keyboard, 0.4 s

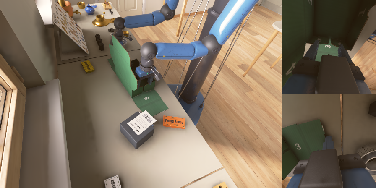R -146 695 943, -16 97 -16, -43 8 90, 0. L 45 627 602, -4 100 5, 87 1 50, 67. Base. Camera 710, 4 76 64, 100 -5 0

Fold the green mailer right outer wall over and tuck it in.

R> r23 s4 k12 q5 l13
